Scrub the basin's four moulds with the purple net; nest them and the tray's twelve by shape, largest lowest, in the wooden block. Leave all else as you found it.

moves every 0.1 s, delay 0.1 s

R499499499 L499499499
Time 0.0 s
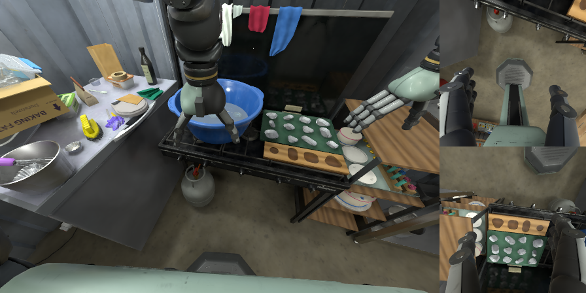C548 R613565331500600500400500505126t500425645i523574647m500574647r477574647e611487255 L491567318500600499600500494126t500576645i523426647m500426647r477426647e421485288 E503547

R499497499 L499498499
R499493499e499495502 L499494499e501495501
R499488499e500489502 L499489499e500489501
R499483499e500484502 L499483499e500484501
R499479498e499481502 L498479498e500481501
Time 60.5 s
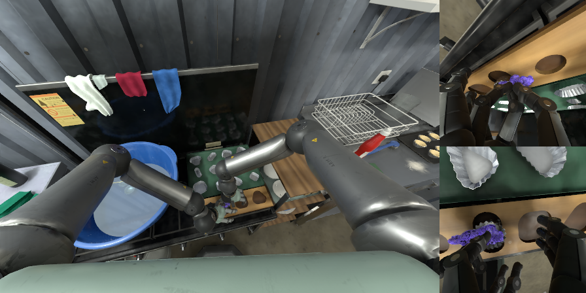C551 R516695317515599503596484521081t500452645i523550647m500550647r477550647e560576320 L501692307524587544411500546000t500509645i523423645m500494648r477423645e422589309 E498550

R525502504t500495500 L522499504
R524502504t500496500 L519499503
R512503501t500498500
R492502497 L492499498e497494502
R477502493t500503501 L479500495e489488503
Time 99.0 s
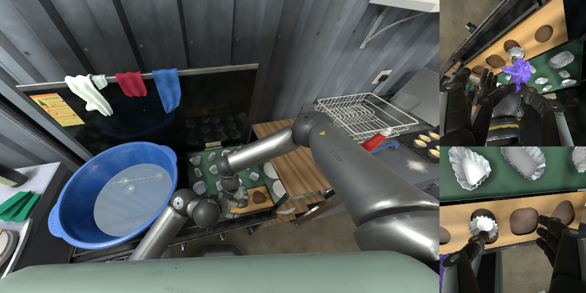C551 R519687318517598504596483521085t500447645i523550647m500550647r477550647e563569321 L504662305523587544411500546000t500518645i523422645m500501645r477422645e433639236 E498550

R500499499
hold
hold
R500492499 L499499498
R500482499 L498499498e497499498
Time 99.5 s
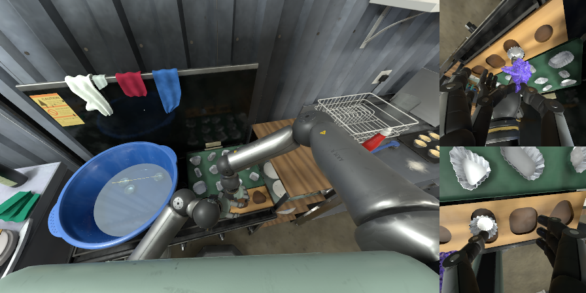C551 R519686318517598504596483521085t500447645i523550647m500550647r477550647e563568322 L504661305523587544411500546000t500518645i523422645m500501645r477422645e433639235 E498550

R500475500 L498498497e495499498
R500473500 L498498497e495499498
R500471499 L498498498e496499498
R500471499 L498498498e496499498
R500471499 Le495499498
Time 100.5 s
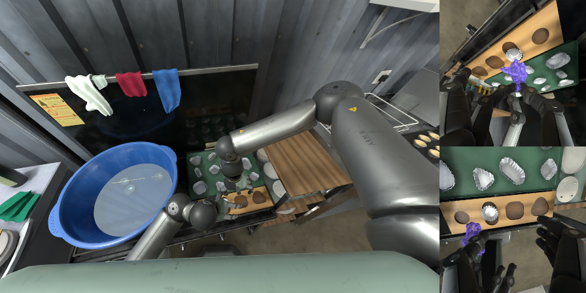C551 R519659318517598504596483521085t500447645i523550647m500550647r477550647e568550323 L501661304523587545411500546000t500518645i523422645m500501645r477422645e429638233 E498550

R508521503 L477503498
R510525505 L471503498e479495480
R511527505 L472502497e480495479
R511526504 L478502497e486494484
R510523504 L488501499e493496493
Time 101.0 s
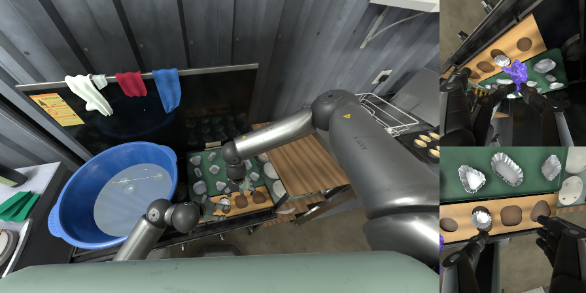C551 R524671321517598504596482521085t500447645i523550647m500550647r477550647e569555323 L489662303523587544411500546000t500518645i523422645m500501645r477422645e421636225 E498550

R509521504 Le498499498
R506513503 L500500499e501499500
Le501499501
Le501499501
Le502500500
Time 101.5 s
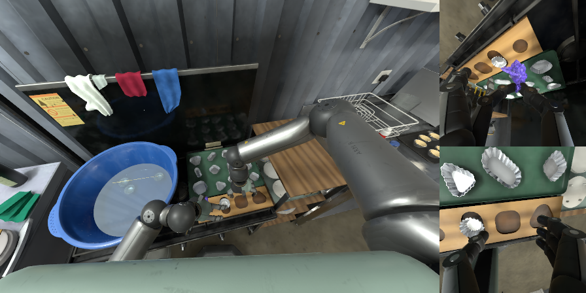C551 R527679322517598504596483521085t500447645i523550647m500550647r477550647e571561322 L486662303523587545411500546000t500518645i523422645m500501645r477422645e418636223 E498550

Le502500501
L501499499500500500500e502499500
Le501499500
L500500499
hold
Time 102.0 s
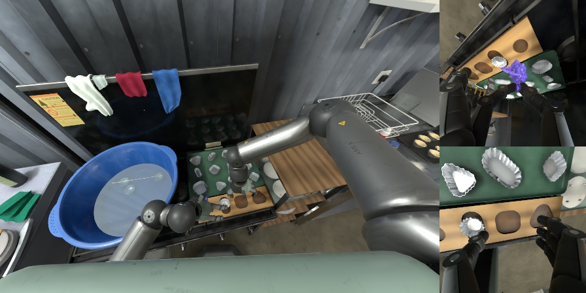C551 R527679323517598504596483521085t500447645i523550647m500550647r477550647e571561322 L486662303523587544411500546000t500518645i523422645m500501645r477422645e418636223 E498550

hold
hold
hold
hold
hold
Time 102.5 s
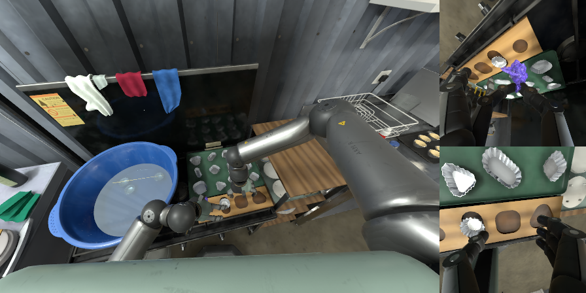C551 R527679323517598504596483521085t500447645i523550647m500550647r477550647e571561322 L486662303523587544411500546000t500518645i523422645m500501645r477422645e418636223 E498550

hold
hold
hold
hold
hold
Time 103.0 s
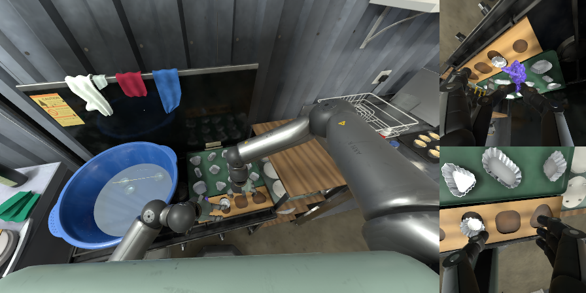C551 R527679323517598504596483521085t500447645i523550647m500550647r477550647e571561322 L486662303523587544411500546000t500518645i523422645m500501645r477422645e418636223 E498550

hold
Le499499498
Le493498496
Le489496496
Le488495497
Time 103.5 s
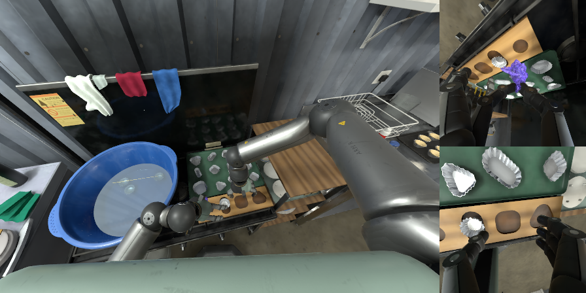C551 R527679323517598504596483521085t500447645i523550647m500550647r477550647e571561322 L486662303523587544411500546000t500518645i523422645m500501645r477422645e417635222 E498550

Le487495498
L500500499e488495498
Le490496500
Le490495500
Le491496500
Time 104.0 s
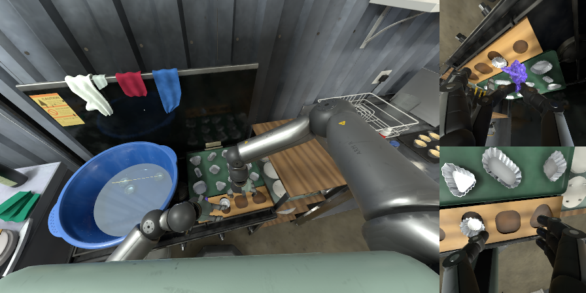C551 R527679323517598504596483521085t500447645i523550647m500550647r477550647e571561322 L486662303523587544411500546000t500518645i523422645m500501645r477422645e410633221 E498550

Le492496499
Le493496498
Le493496498
Le493496498
L500500499500500500500e493496498
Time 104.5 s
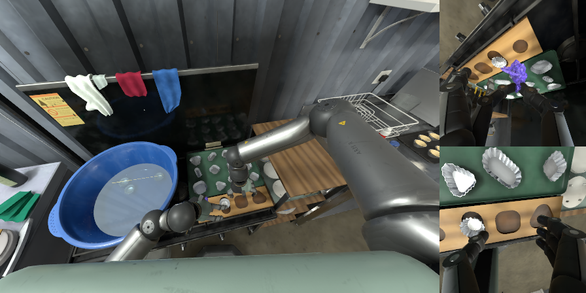C551 R527679323517598504596483521085t500447645i523550647m500550647r477550647e571561322 L486662303523587544411500546000t500518645i523422645m500501645r477422645e410633221 E498550

hold
L500500498
hold
hold
hold
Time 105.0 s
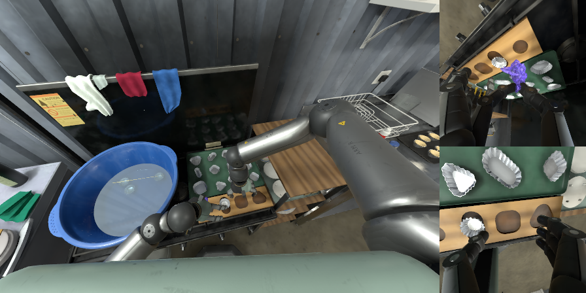C551 R527679323517598504596483521085t500447645i523550647m500550647r477550647e571561322 L486662303523587544411500546000t500518645i523422645m500501645r477422645e407631221 E498550

hold
hold
hold
hold
hold
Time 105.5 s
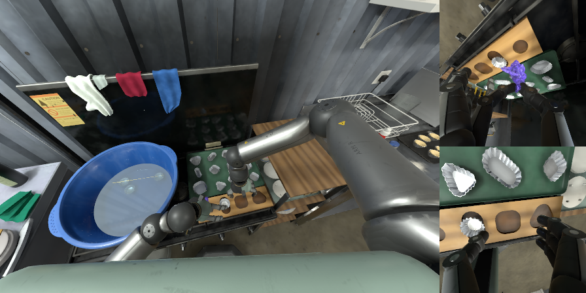C551 R527679323517598504596483521085t500447645i523550647m500550647r477550647e571561322 L486662303523587544411500546000t500518645i523422645m500501645r477422645e407631221 E498550

hold
hold
hold
hold
hold
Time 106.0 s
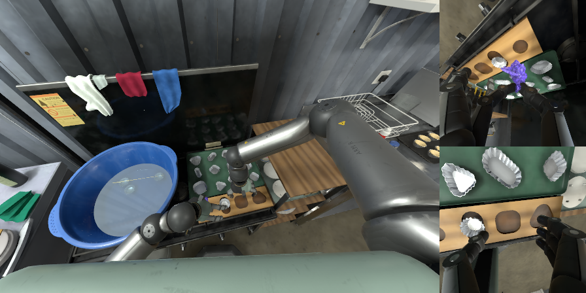C551 R527679323517598504596483521085t500447645i523550647m500550647r477550647e571561322 L486662303523587544411500546000t500518645i523422645m500501645r477422645e407631221 E498550

hold
L494497507503500499500
L486494515506500497500
L480492522508500496500e505499479
L477492525509500495500e508500479
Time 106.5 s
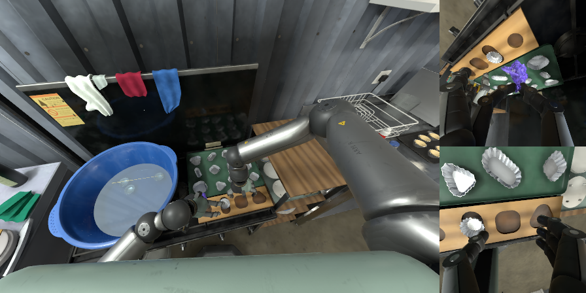C551 R527679322517598504596483521085t500447645i523550647m500550647r477550647e571561322 L481660309526582550411500546000t500518645i523422645m500501645r477422645e406630217 E498550

L478492524509500495500t500484494m500520488e498497490
L482493519507500497500t500485494m500519489r500501501e490495500
L490495511m500518489e493497502
Le498499502
L501499500501500500500
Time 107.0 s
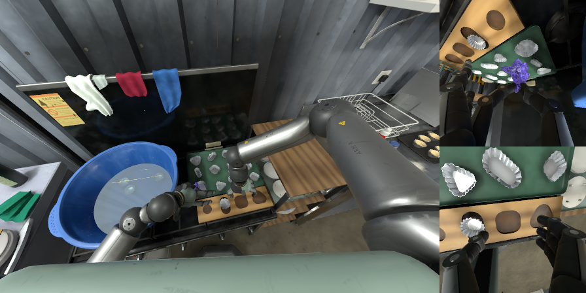C551 R527679323517598504596482521085t500447645i523550647m500550647r477550647e571561322 L474658318530576558411500546000t500518645i523422645m500501645r477423645e405629215 E498550

hold
hold
hold
Le498500504
Le483495514
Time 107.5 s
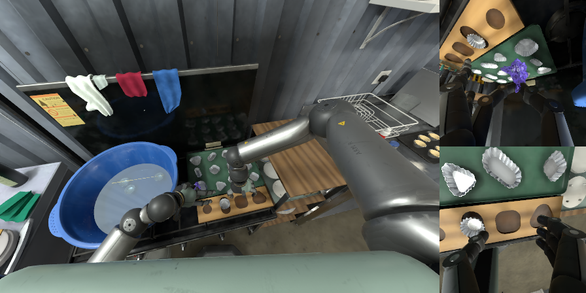C551 R527679323517598504596482521085t500447645i523550647m500550647r477550647e571561322 L474658318530575558411500546000t500518645i523422645m500501645r477423646e403629215 E498550

Le469488525
Lr500499499e465483530
Le468481530
L500499499e471480530
Le474480530
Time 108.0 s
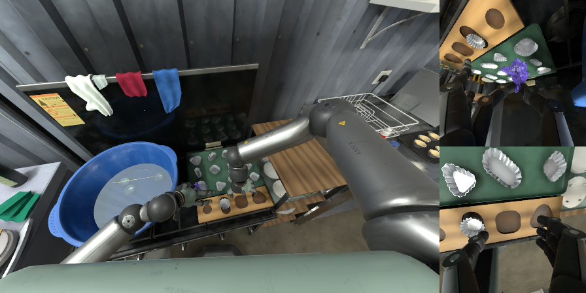C551 R527679323517598504596482521085t500447645i523550647m500550647r477550647e571561322 L474658318530576558411500546000t500518645i523422645m500501645r477423645e390622226 E498550

Le477480530
Le480480529
L500500499e483480528
Le486480527
Le488480526
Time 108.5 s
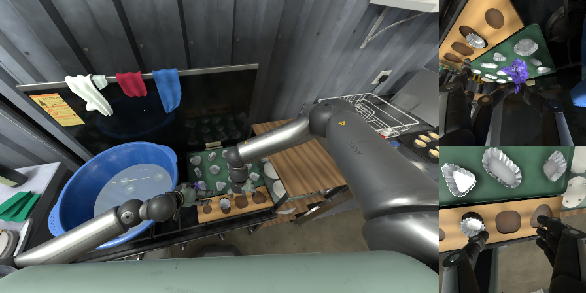C551 R527679322517598504596482521085t500447645i523550647m500550647r477550647e571561322 L474657318530576558411500546000t500518645i523422645m500501645r477422645e376609245 E498550

Le490481525
Le492482524
Le494482523
Le495481523
Le496482523
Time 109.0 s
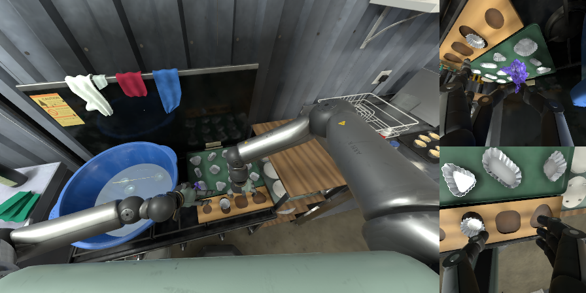C551 R527679322517598504596482521085t500447645i523550647m500550647r477550647e571561322 L474658318530576558411500546000t500518645i523422645m500501645r477422645e373601255 E498550

Le497483522
Le498482522
L501499499e500481523
Le501482522
Le502482521
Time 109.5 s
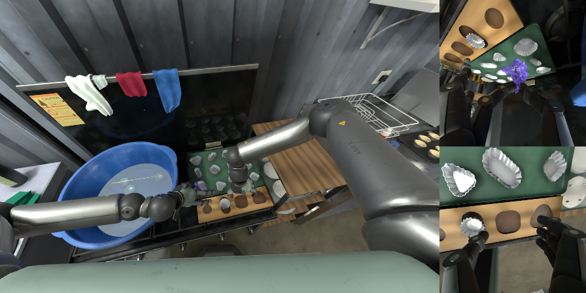C551 R527679322517598504596482521085t500447645i523550647m500550647r477550647e571561322 L474657318530576558411500546000t500518645i523422645m500501645r477422645e371591266 E498550

Le503481522
L500500499e504481522
Le505480522
Le507479523
L501499499e509478524
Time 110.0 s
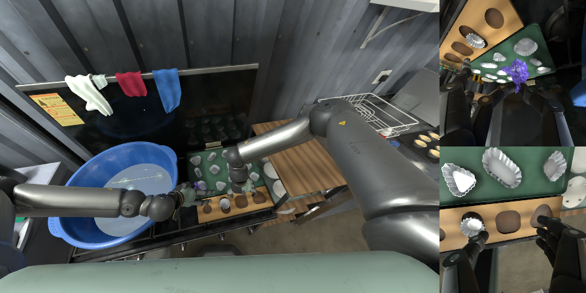C551 R527679322517598504596482521085t500447645i523550647m500550647r477550647e571561322 L474657318531576558411500546000t500518645i523422645m500501645r477422645e373581278 E498550

Le510480522
L500499499
hold
hold
hold
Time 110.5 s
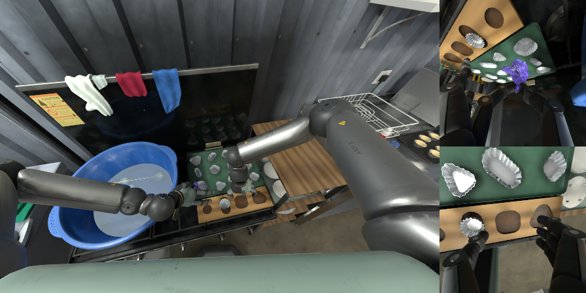C551 R527679322517598504596482521085t500447645i523550647m500550647r477550647e571561322 L474657318530576558411500546000t500518645i523422645m500501645r477422645e376573285 E498550

hold
hold
hold
L501500499501499500500
Le503499504
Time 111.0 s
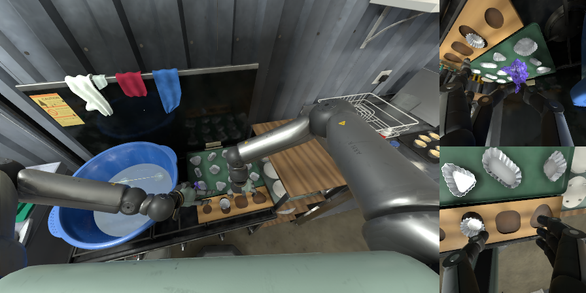C551 R527679322517598504596482521085t500447645i523550647m500550647r477550647e571561322 L474657318530576558411500546000t500518645i523422645m500501645r477422645e376573285 E498550

hold
hold
hold
hold
L500499498
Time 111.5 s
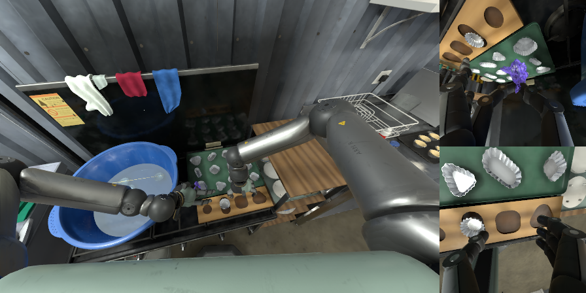C551 R527679322517598504596482521085t500447645i523550647m500550647r477550647e571561322 L474658318530575558411500546000t500518645i523422645m500501645r477422645e376573286 E498550

hold
hold
hold
hold
hold
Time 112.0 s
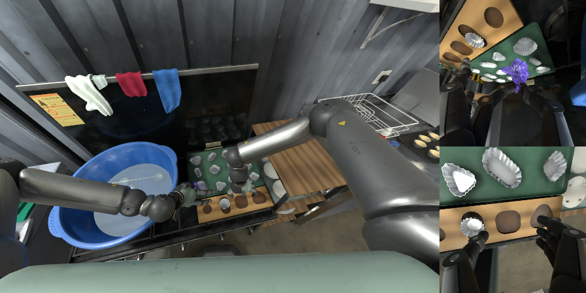C551 R527679322517598504596482521085t500447645i523550647m500550647r477550647e571561322 L474657318530575558411500546000t500518645i523422645m500501645r477422645e376573286 E498550

hold
hold
hold
hold
hold
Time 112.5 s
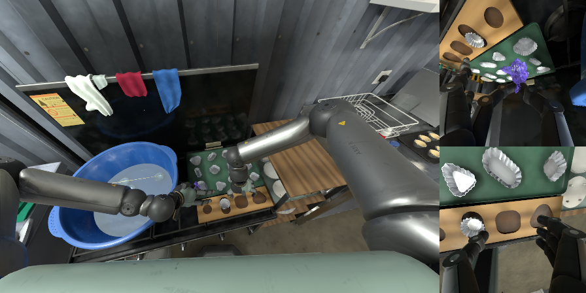C551 R527679322517598504596482521085t500447645i523550647m500550647r477550647e571561322 L474657318530575558411500546000t500518645i523422645m500501645r477422645e376573286 E498550

hold
hold
L500492503
L499482509
L496472515
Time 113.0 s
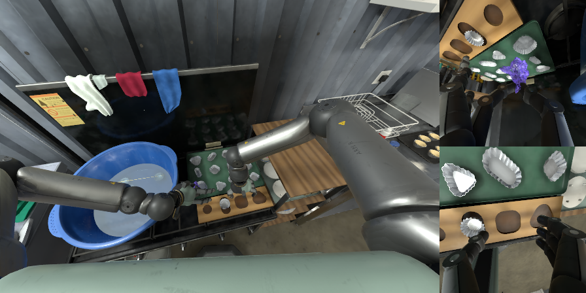C551 R527679322517598504596482521085t500447645i523550647m500550647r477550647e571561322 L474655319530575558411500546000t500518645i523422645m500501645r477422645e376572286 E498550

R499500498t500502500i500499500m500499500r500499500 L493465519500500500500t500484493m500520488e498467506
R493503497499499502500t500505500i500495500m500495500r500496500 L487461521e495462501
R485506495499499504500 L480461520
R479508492499500506500t500504500i500495500m500495500r500496500 L470469515497502502500t500481492m500524485
R475509491499500506500t500503500i500495500m500495500r500495500 L462476510494503504500t500486494i500501500m500518489r500501501
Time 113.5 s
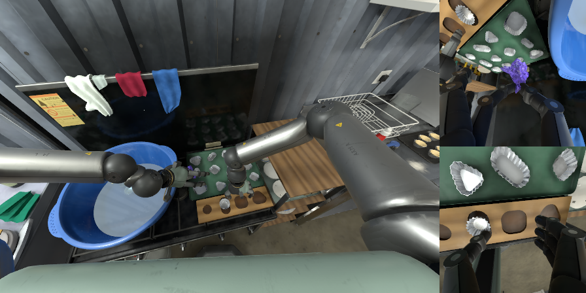C551 R522681321513599503597487522077t500451645i523546647m500546647r477547647e570562321 L466637329531576558411500547000t500518645i523422645m500501645r477422645e372556284 E498550

R475509492499500506500m500495500 L456485505493503504500
R475510492499500507500t500503500i500497500r500496500 L454492502493504504500t500483492m500522486
R477512493499500507500t500503500 L453497499494504504500t500486494m500518489
R481515493499500505500t500504500 L457497498494503504500t500483492i500499500m500522486
R489518495499500503500t500501500i500499500m500499500 L465498498495502503500t500484493m500521487
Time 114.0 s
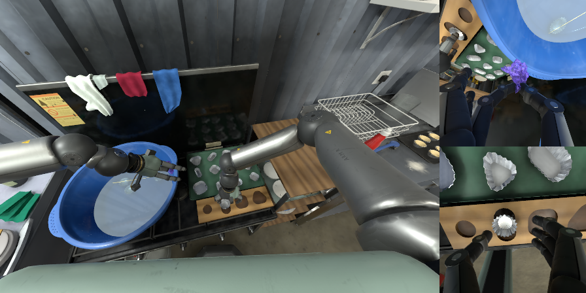C551 R508688317501600500598499522068t500455645i523542647m500541647r477542647e566570321 L440631331528585545415500553000t500518645i523423645m500501645r477423646e359550260 E498550

R497520497t500505500i500496500m500497500r500497500 L476498499497502502500m500520488
R501518499t500501500i500499500m500500499r500500499 L488499499t500486494m500518489
R501512500t500501500m500501500r500500499 L497499499499500501500
R501506500r500501500
Ri500501500
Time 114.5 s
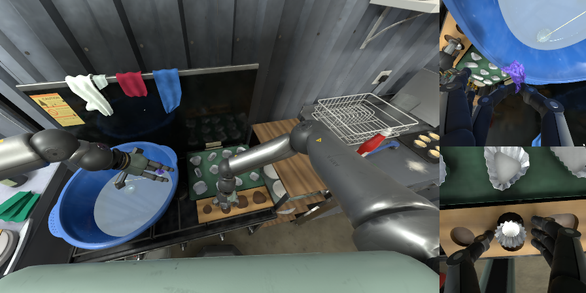C551 R507696317500600500598500522066t500457645i523540646m500541646r477541646e564576320 L433631331527587542416500554000t500518645i523422645m500501645r477423646e357550255 E498550

R501501499i500501500
Rt500503500i500497500m500496500r500496500
Rt500507500i500495500m500493500r500492500
Rt500510500m500490500r500489500
Rt500505500i500495500m500495500r500495500
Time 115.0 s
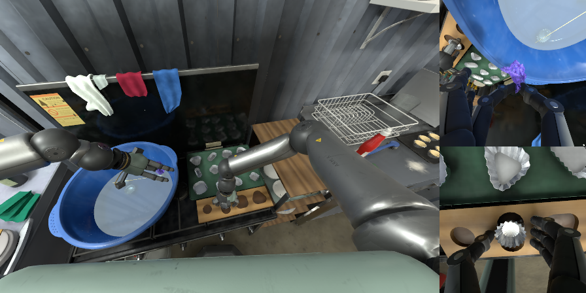C551 R507696317500600500598500522058t500461645i523537646m500536647r477535646e564576320 L433631331527587542416500554000t500518645i523422645m500501645r477423646e357550255 E498550

Rt500505500i500495500m500495500r500495500
Rt500505500i500495500m500496500
Ri500495500
Rt500501500i500499500m500499500r500499500
Rt500506499i500499500m500497500r500498500
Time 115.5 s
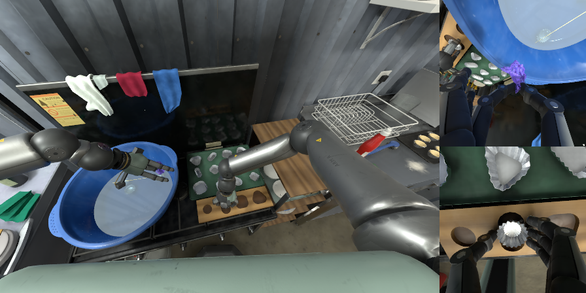C551 R507696317500600500598500522051t500464645i523532646m500533647r477531647e564576320 L433631331527587542416500554000t500518645i523422645m500501645r477423646e357550255 E498550

Rt500511498i500497499m500494499r500495499
Rt500514497i500495499m500493499r500493499
Ri500495499m500492499r500495499
Rt500510498i500494499m500489498r500495499
Rt500503500i500496500m500494500r500497500
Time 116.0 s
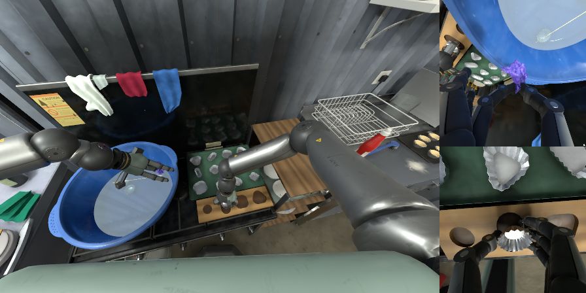C551 R507696317501600500598499522037t500475643i523526645m500529646r477525645e564576320 L433631331527587542416500554000t500518645i523422645m500501645r477423646e357550255 E498550

R500497498t500495502i500501501m500497501r500501501
R500489498m500498501
R498482499
R494478498m500498500
R485481496t500498500i500503500m500502500r500505500
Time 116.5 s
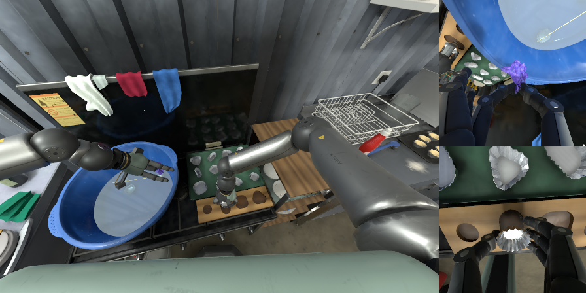C551 R506691316500600500598500522039t500471645i523527646m500528647r477525646e564573320 L433631331527587542416500554000t500518645i523422645m500501645r477423646e357550255 E498550

R472488494 L501499499
R463494492
R461498492r500501500
R466499493
R474500494 L502499499
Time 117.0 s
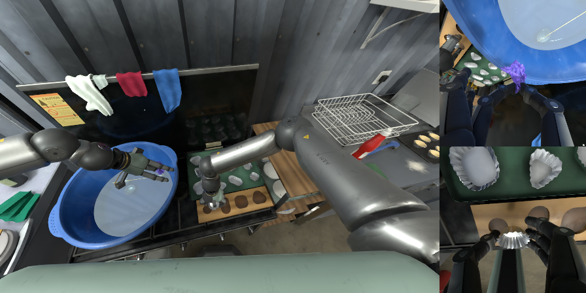C551 R490686313500600499598500522043t500469645i523530646m500530647r477530646e552573320 L433631331527587542416500554000t500518645i523422645m500501645r477423646e358550255 E498550

R485499496501500501500
hold
R500499499
hold
hold
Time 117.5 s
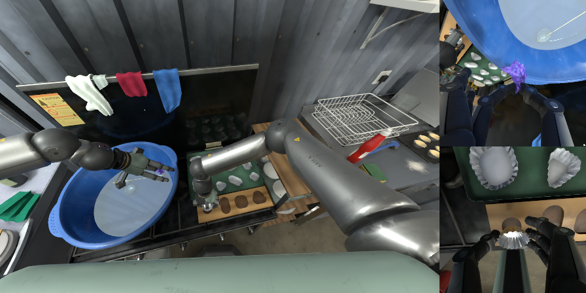C551 R484686312500600500598500522043t500469645i523530646m500530647r477530646e545574319 L433631331527587542416500554000t500518645i523422645m500501645r477423646e358550255 E498550

hold
hold
R502500500
hold
hold
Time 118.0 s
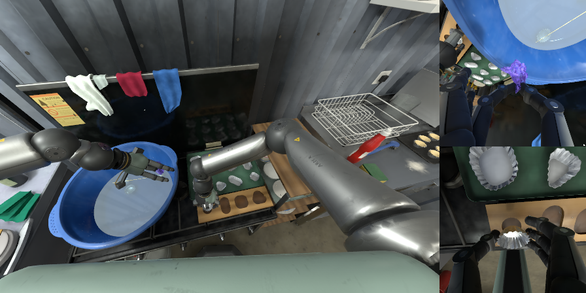C551 R484687312500600500598500522043t500469645i523530646m500530647r477530646e545574319 L433631331527587542416500554000t500518645i523422645m500501645r477423646e358550255 E498550

R501499499
hold
hold
R504506498
R507514496
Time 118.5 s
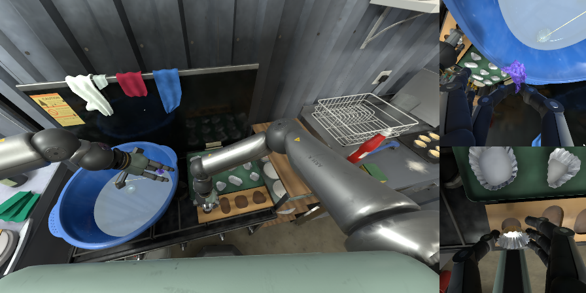C551 R484688312500600500598500522043t500469645i523530646m500530647r477530646e546575319 L433631331527587542416500554000t500518645i523422645m500501645r477423646e358550255 E498550

R507516496
R504514498
R502512498
R501510498
R501506499t500497500i500503500m500503500r500502500
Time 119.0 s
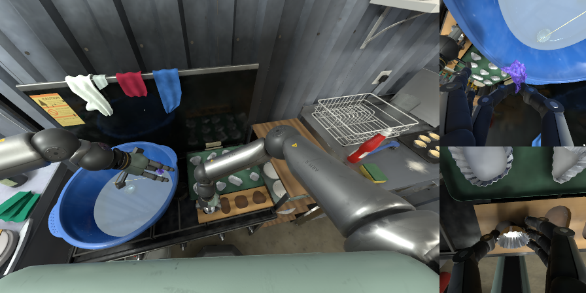C551 R486695311500600500598500522043t500469645i523530646m500530647r477530646e546579318 L433631331527587542416500554000t500518645i523422645m500501645r477423646e358550255 E498550

Rt500493500i500507500m500507500r500506500
Rt500491500i500509500m500509500r500509500
Rt500492500m500509500r500509500
Rm500508500r500508500
Rm500507500r500507500
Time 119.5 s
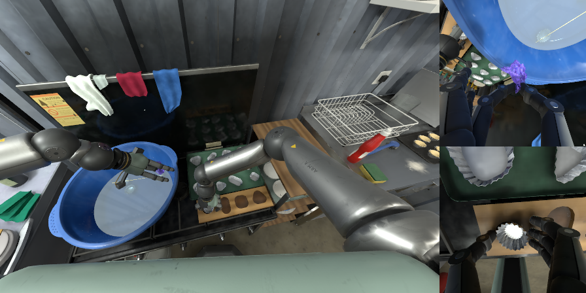C551 R486696311500600500598500522058t500461645i523538646m500536646r477537646e545580318 L433631331527587542416500554000t500518645i523422645m500501645r477423646e358550255 E498550

Rm500506500
R502499499i500502501r500504501
R502490499m500503501r500502501
R502480500t500502500i500498500m500499500r500499500
R505471502t500505500i500494500m500494500r500493500e507480507
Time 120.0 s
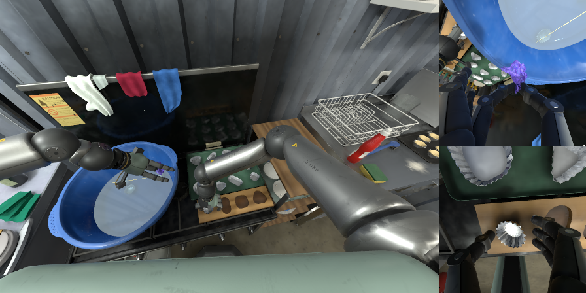C551 R486692311500600500598500522066t500459645i523540647m500543647r477543647e547577318 L433631331527587542416500554000t500518645i523422645m500501645r477423646e358550255 E498550

R510466503500502501500t500509500i500490500m500490500r500490500e517474509
R519463507500506505500t500511500i500489500m500488500r500488500 Le501497502
R529462511500510508500t500505500i500495500m500488500r500489500
R536462515500513510500t500505500i500495500m500495500r500495500
R538464516500513510500t500504500m500495500r500496500
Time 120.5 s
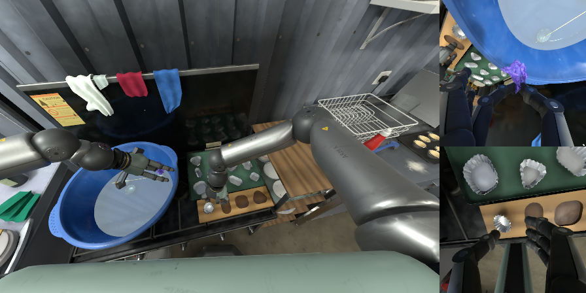C551 R496675315491600501599508511043t500468645i523529647m500529647r477529647e562566322 L433631331527587542416500554000t500518645i523422645m500501645r477423646e358549255 E498550

R538464516500512510500m500499500r500499500
R537465515500512510500t500501500r500499500
R537464516500513510500t500502500i500498500m500499500r500499500
R537465516500512510500t500501500i500499500
R537465516500512510500r500499500
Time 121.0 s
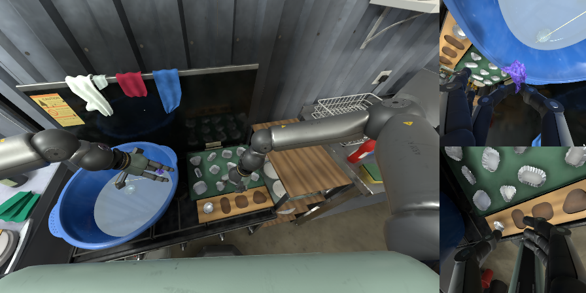C551 R517653326472596507595529486037t500472645i523525647m500527646r477527647e605554310 L433631331527587542416500554000t500518645i523422645m500501645r477423646e357549255 E498550

R537467515500512510500r500499500
R530472512500510508500
R523479509500507506500
R512488505500504503500
hold
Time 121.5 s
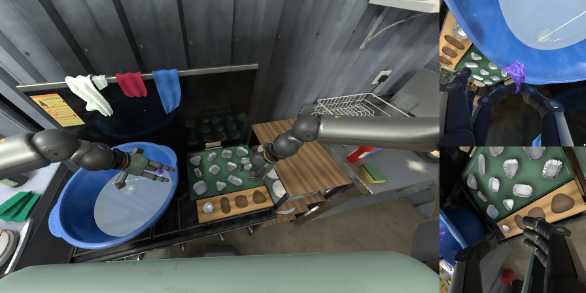C551 R531640332461591512587541472036t500472645i523525647m500526646r477526647e622550296 L433631331527587542416500554000t500518645i523422645m500501645r477423646e357549255 E498550

hold
hold
hold
hold
hold
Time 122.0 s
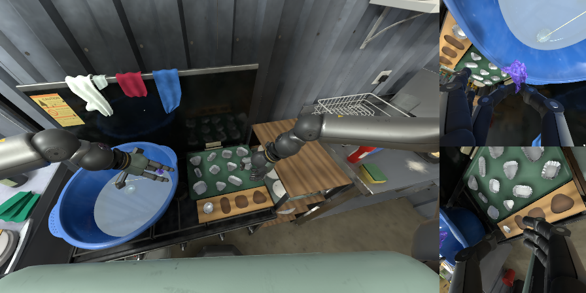C551 R531640332461591512587540472036t500472645i523525647m500526646r477526647e623550295 L433631331527587542416500554000t500518645i523422645m500501645r477423646e357549255 E498550

hold
hold
hold
hold
hold
